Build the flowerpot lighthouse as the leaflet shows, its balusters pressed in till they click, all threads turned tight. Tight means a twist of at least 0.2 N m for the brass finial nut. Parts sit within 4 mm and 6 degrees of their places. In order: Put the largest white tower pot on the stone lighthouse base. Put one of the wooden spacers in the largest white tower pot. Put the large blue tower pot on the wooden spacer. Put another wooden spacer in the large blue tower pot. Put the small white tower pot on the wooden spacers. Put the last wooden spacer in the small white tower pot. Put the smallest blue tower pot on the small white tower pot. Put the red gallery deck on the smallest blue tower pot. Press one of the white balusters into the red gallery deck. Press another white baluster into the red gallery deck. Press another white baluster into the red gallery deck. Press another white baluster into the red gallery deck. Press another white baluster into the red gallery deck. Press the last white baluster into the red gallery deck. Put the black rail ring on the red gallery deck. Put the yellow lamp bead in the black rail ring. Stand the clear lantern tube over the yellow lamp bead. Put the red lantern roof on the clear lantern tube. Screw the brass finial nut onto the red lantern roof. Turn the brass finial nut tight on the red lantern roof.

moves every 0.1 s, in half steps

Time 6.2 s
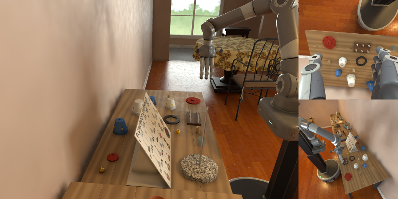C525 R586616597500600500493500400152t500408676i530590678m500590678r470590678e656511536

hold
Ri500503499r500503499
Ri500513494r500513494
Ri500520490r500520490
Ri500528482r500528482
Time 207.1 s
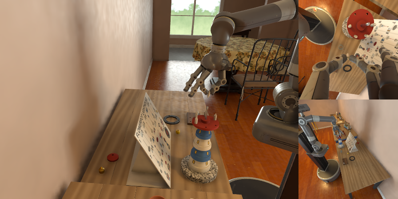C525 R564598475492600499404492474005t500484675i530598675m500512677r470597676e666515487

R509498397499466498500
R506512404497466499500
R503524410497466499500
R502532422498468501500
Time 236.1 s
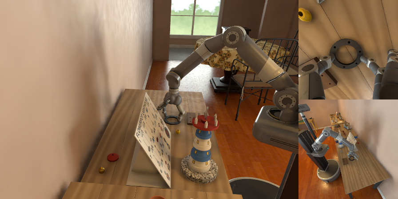C525 R534683565500600500420500560078t500446676i530615665m500548678r470617664e602549533

Ri500492505r500492506
Ri500492505r500492505
R502494499i500493504r500492505
R502482499i500492504r500493504
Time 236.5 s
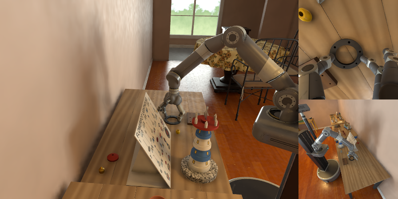C525 R535682565500600500420500560078t500446676i530606671m500547678r470607671e602549532

R501462495500496500500i500493504r500493504
R503446489500492500500i500494503r500494503
R507432477499488498500i500494503r500495502
R510422466499484498500i500496502r500496502
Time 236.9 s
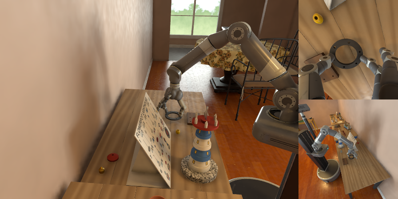C525 R535671562500600500417500556078t500446676i530598675m500547678r470599674e607543529

R511414459500478500500i500497501r500496502
R511408456500476500500
R513408451499474498500
R513410448499474498500
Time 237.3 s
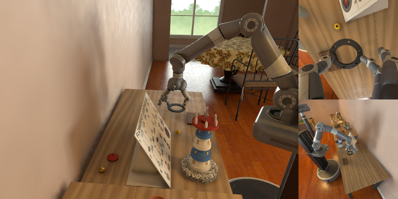C525 R538652553500600500408500540078t500446676i530595676m500547678r470596676e617532521

R514412445499472498500
R514414441499470498500
R512420435499470498500
R514424429499468498500
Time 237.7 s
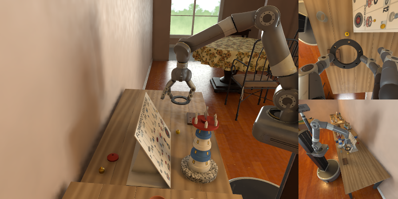C525 R541633540500600500402500519080t500444676i530595676m500548678r470595676e628524513

R515430424499466498500
R516434421499466498500
R513438416499464498500
R512442414499464498500
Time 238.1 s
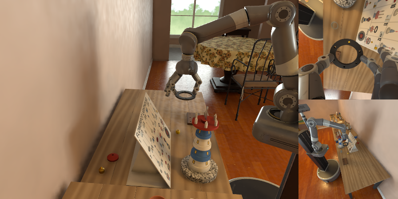C525 R545618522500600500400500492080t500444676i530595676m500548678r470595676e637519505

R514442413499466498500
R514442413499466498500
R514442413500466500500
R512444414500468500500
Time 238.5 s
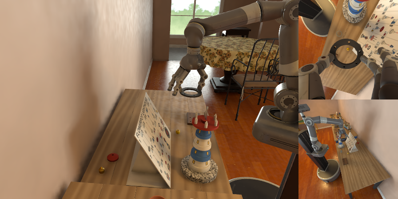C525 R548605503500600501406500466080t500444676i530595676m500548678r470595676e645517498

R511446412499468498500
R510448411499468498500
R511452410499468498500
R514458406499466498500
